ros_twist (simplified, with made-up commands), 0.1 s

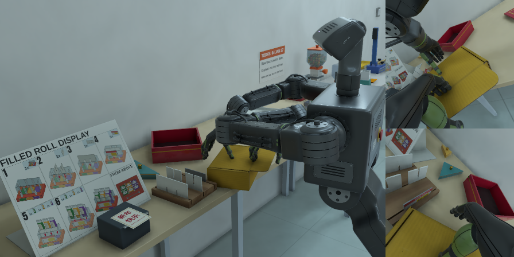R 510 -108 79, -15 8 -99, 98 13 -14, 96, tips 15 -11 123, 21 106 124, 4 106 125, -12 106 122, -27 101 104. L 322 -147 90, 7 -2 -100, -99 -13 -7, 71, tips 15 -4 124, 21 -89 126, 5 -91 126, -12 -90 121, -27 -92 108. Base. Camera -207 1211 740, 50 -80 -34, -86 -52 -5

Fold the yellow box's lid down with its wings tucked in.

right_twist: {linear: {x: 0.057, y: -0.030, z: -0.001}, angular: {x: 0.05, y: 0.01, z: -0.30}}
right_gripper: {position: 0.096}
right_thumb: {thumb_x: -0.001, thumb_y: -0.009, thumb_z: -0.001}
right_index: {index_x: 0.000, index_y: 0.000, index_z: 0.000}
right_middle: {middle_x: 0.000, middle_y: 0.000, middle_z: 0.000}
right_ring: {ring_x: 0.000, ring_y: 0.000, ring_z: 0.000}
right_little: {little_x: 0.000, little_y: 0.000, little_z: 0.000}
left_twist: {linear: {x: 0.049, y: 0.022, z: -0.001}, angular: {x: -0.03, y: 0.02, z: -0.27}}
left_gripper: {position: 0.073}
left_thumb: {thumb_x: 0.000, thumb_y: 0.000, thumb_z: 0.000}
left_index: {index_x: 0.000, index_y: 0.000, index_z: 0.000}
left_middle: {middle_x: -0.003, middle_y: -0.003, middle_z: -0.011}
left_ring: {ring_x: 0.000, ring_y: 0.000, ring_z: 0.000}
left_little: {little_x: 0.000, little_y: 0.000, little_z: 0.000}
cmd_vel: {linear: {x: 0.000, y: 0.000}, angular: {z: 0.00}}
